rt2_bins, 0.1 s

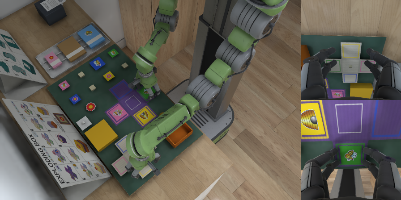R 338 -38 895, 0 0 -100, 0 -100 0, 61, tips 19 -39 146, 18 38 147, -18 38 146, -18 -39 147. L 574 230 932, 0 0 -100, 100 0 0, 76, tips 18 46 147, 18 -46 147, -18 -46 147, -18 46 147. Base. Camera 727 509 2085, -27 -37 -89, -77 64 -3

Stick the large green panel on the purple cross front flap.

0 128 128 128 128 128 124 147 128 132 128 128 124 128 128 124 128 128 132 128 128 128 128 128 128 128 102 128 128 128 128 128 128 128 128 128 128 128 128 128 128 128
